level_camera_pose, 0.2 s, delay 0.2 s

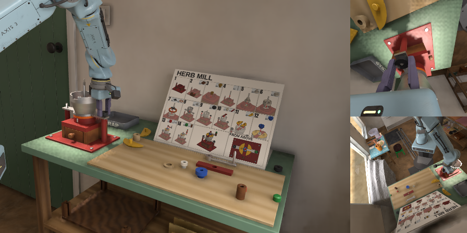R -238 307 955, 0 100 -1, -54 -1 -84, 27. Base. Camera 429, 2 30 95, 100 -7 0
R441577489500600499446499416027 B500500500

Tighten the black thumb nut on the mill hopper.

R439577491500600500401500485000
